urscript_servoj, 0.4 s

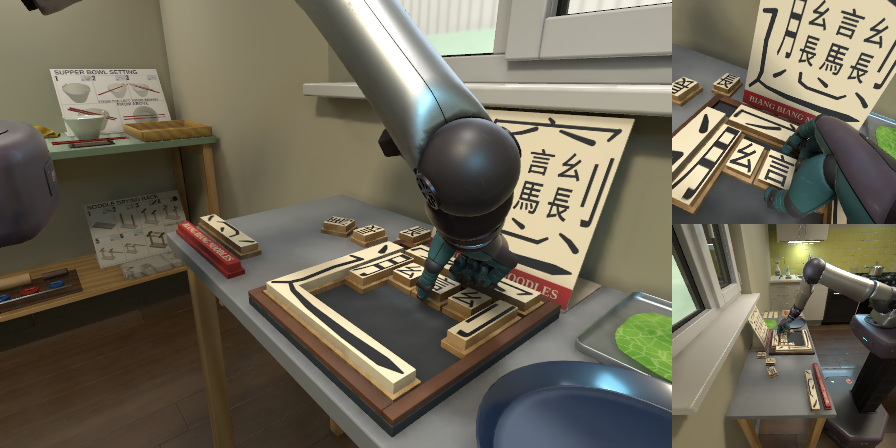R joints 9 71 -43 93 -72 -71 81, 530 -197 35, -1 41 -91, 100 2 0, 29, tips 15 16 124, 15 76 125, 7 43 70, -10 42 60, -22 40 55. Torso joints 673. Base. Camera 146 -486 288, 56 75 -35, 80 -60 -1
servoj([0.1496, 1.2314, -0.7575, 1.6265, -1.2615, -1.2396, 1.4053])
rq_move(179)
set_thumb([0.015, 0.016, 0.124])
set_index([0.015, 0.076, 0.125])
set_middle([0.007, 0.043, 0.070])
set_ring([-0.010, 0.042, 0.060])
set_little([-0.022, 0.040, 0.055])
set_torso([0.673])
set_base([0.000, 0.000, 0.0000])

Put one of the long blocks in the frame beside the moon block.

servoj([-0.0253, 1.1091, -0.8314, 1.7841, -1.2342, -1.1217, 1.3611])
rq_move(150)
set_thumb([0.015, 0.009, 0.124])
set_index([0.015, 0.085, 0.125])
set_middle([0.006, 0.043, 0.074])
set_ring([-0.010, 0.040, 0.064])
set_little([-0.022, 0.040, 0.057])
